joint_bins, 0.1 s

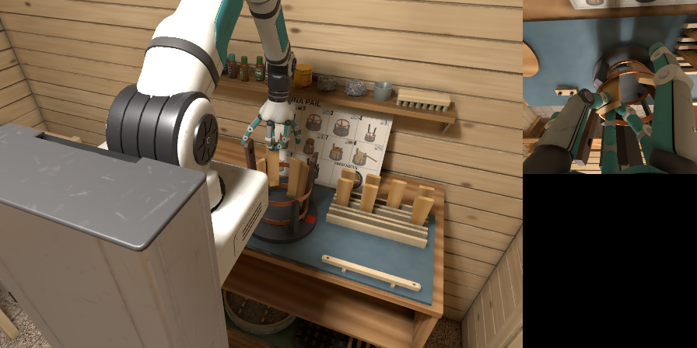R joints -4 52 90 3 46 149, 607 50 226, -14 2 -99, -82 -56 10, 8, tips 0 -11 146, 89 -29 145, 7 10 145, -7 10 146, -89 -29 145. Torso joints 875. Base. Camera -260 -273 819, 73 31 -61, 38 -92 -1

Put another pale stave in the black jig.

128 130 129 129 123 125 24 128 128 128 128 128 128 128 128 128 128 128 128 128 128 128 128 128 128 128
